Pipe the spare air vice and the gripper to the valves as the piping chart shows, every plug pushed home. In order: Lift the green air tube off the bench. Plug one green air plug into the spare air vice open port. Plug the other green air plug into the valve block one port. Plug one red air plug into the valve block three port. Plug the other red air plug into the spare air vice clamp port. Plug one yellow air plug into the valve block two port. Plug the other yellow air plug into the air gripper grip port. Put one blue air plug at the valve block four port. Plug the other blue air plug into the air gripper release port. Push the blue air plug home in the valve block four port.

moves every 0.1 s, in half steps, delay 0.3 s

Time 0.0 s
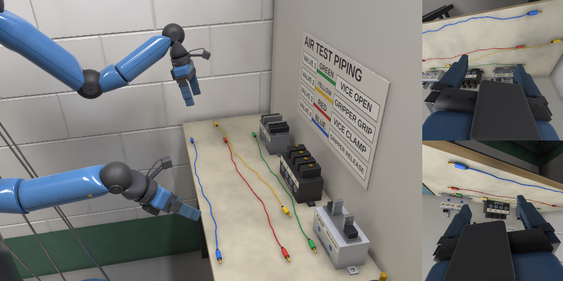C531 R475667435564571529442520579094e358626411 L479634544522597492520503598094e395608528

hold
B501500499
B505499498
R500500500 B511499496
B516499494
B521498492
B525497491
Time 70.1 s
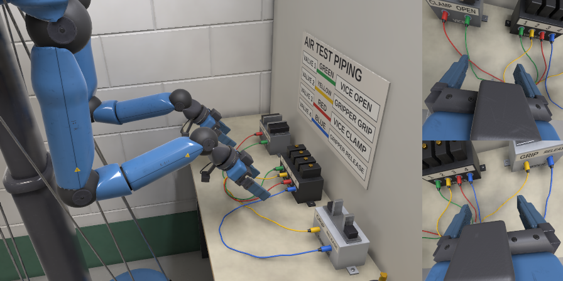C531 R528665454567574510515500401094e416628416 L510665523569572509514500401094e390629525

hold
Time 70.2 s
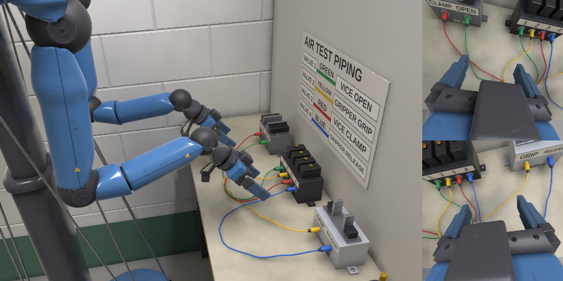C531 R528665454567574510515500401094e416628416 L510665523569572509514500401094e390629525

done
